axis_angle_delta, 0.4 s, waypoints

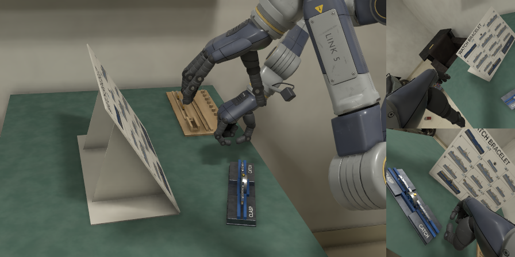R 440 -33 67, 2 -3 -100, 90 44 0, 3, tips 18 34 106, 18 60 108, 6 43 74, -10 40 66, -21 39 59. L 437 322 341, 0 0 -100, -100 0 0, 96, tips 15 12 123, 21 -106 124, 4 -106 125, -13 -107 122, -28 -104 102. Base. Camera 370 1132 676, 13 -89 -44, -99 -16 3

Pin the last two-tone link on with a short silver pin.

right position: 4.0 -14.2 0.1; rotation: -0.02 0.01 -1.00 22.1; gripper: 0.3; thumb: 0.0 0.0 0.0; index: 0.0 0.0 0.0; middle: 0.0 0.0 0.0; ring: 0.0 0.0 0.0; little: 0.0 0.0 0.0
left position: 0.0 0.0 0.0; rotation: 0.98 -0.13 0.12 0.1
base: 0.0 0.0 0.0
